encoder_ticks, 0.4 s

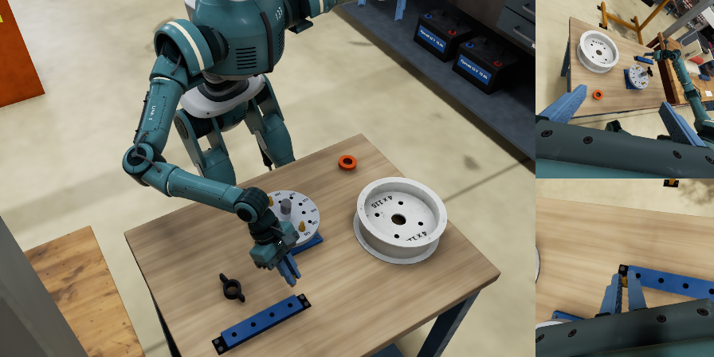R joints 58 52 -53 81 -117 65 11, 626 -349 109, 54 10 -83, 21 -98 1, 10. L joints 54 76 3 128 -60 85 38, 326 237 428, 49 -64 -59, -49 -76 43, 110. Torso joints 370. Base. Camera 1050 -805 1137, -50 44 -75, 66 75 0
2711,2639,1450,2974,715,2788,2169,10,2664,2911,2083,3500,1364,3019,2480,110,370,0,0,2048

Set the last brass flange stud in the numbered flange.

2710,2683,1455,3218,692,2887,2337,0,2664,2911,2083,3500,1364,3019,2480,110,370,0,0,2048
